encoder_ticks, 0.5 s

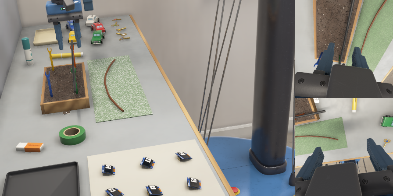R joints -22 25 83 0 -108 22, 545 -31 203, 0 0 -100, 0 -100 0, 94. L joints -1 31 64 0 -95 -89, 616 207 148, 0 0 -100, -100 0 0, 40. Torso joints 833. Camera 575 1385 528, -13 -89 -44, -98 18 -7
1801,2333,2990,2048,820,2294,94,2038,2397,2775,2049,972,1034,40,833

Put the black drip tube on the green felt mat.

1801,2333,2991,2048,820,2294,94,2039,2399,2704,2049,1041,1034,40,833
